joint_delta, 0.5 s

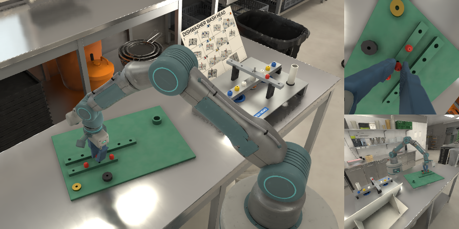R joints -40 50 83 -4 42 113, 544 418 60, 10 3 -100, 94 34 10, 16. Torso joints 278. Base. Camera -420 552 1041, 70 -32 -64, -42 -91 1

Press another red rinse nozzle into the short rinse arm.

R527459531507505462484 B500500500
